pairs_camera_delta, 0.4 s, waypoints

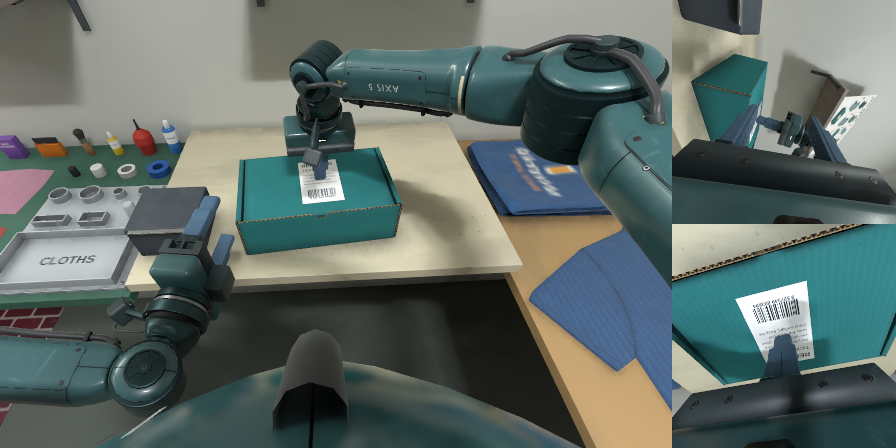R -31 -98 617, -4 51 86, -99 11 -10, 0. L -168 1 466, 9 -74 66, -1 -67 -74, 70. Base. Head -3 48. Camera 497, 0 -67 -74

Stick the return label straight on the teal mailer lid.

R: position x=+2 y=+11 z=-8 rotation rx=-0.1 ry=+0.2 rz=+0.2 grip=+4 | L: position x=+0 y=+0 z=+0 | base forward=+0 left=+0 turn_left=+0.0
